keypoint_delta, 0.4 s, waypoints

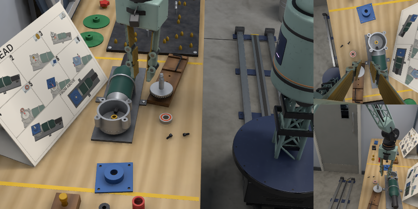R -39 737 995, -1 100 -1, -93 -1 37, 36. Camera 889, 0 66 75, 100 0 0

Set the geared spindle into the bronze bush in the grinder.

R556520557504499503504500503
